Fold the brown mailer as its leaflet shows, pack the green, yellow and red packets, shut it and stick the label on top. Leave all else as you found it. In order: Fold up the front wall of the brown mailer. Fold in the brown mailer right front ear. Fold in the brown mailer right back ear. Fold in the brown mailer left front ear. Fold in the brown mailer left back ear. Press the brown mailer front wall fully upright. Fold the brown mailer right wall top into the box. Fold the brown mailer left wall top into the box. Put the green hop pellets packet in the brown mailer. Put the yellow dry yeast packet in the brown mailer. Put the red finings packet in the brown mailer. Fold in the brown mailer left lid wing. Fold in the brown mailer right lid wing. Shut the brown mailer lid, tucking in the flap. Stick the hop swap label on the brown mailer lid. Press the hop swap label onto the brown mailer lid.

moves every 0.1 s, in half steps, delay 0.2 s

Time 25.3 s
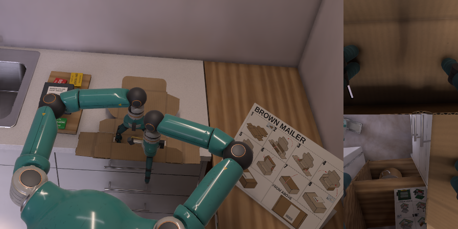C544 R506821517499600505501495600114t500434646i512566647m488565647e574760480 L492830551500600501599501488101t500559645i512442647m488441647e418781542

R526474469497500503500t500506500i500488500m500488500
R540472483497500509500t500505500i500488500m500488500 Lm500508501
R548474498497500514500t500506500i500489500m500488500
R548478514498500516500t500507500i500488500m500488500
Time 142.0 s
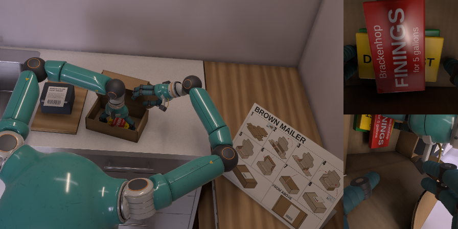C544 R498795575422558523439422486051t500465646i512534647m488531646e573785495 L474830569504599514595501468107t500562646i512439647m488437645e398768575

R545498465452536514500m500504500e518478447 Le508506501
R549502478450536513500
R551510489451536512500
R554518503451536512500
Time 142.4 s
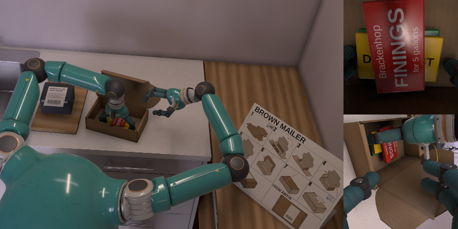C544 R508793566422558524449419529052t500465646i512534647m488533646e577780483 L474830569504599514595501468107t500562646i512439647m488437645e398768575

R555516514452536514500
R550518525452538514500
R543518533451538512500
R533518544451536512500e489496534
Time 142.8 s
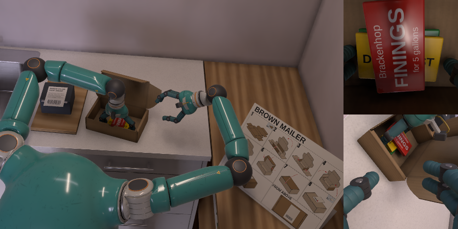C544 R520796566423559524471434569053t500465646i512534647m488534646e577780481 L474830569504599514595501468107t500562646i512439647m488437645e398768575

R524516551453536512500e484494543
R514512559453538512500
R511512562451538512500
R508512565453538512500
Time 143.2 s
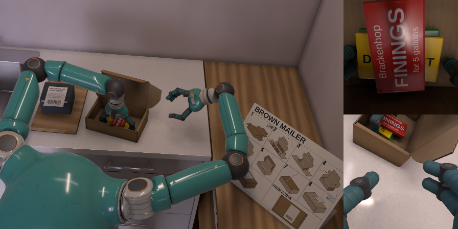C544 R526800578424561523502467594053t500465646i512534647m488534646e574779491 L474830569504599514595501468107t500562646i512439647m488437645e398768575

R509512563455536513500
R506508543469524508500
R502502518489510502500
hold
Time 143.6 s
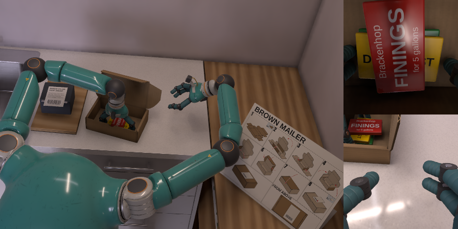C544 R528802589424561522526497597053t500465646i512534647m488534646e567779503 L474830569504599514595501468107t500562646i512439647m488437645e398768575

R502502501500500500500
hold
Rt500503500i500497500m500498500
R495504513t500505500i500495500m500495500
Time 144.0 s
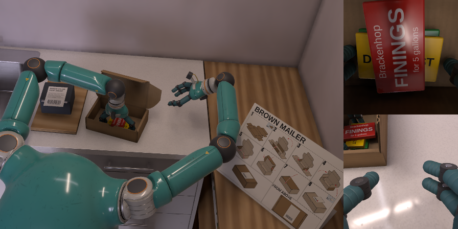C544 R528802590424562522528500596053t500465646i512534647m488534646e566779503 L474830569504599514595501468107t500562646i512439647m488437645e398768575

R488506527i500495500
R470506536i500498500m500498500
R451506535t500509498i500493499m500494499e476494530
R446504514t500501500i500499500m500499500
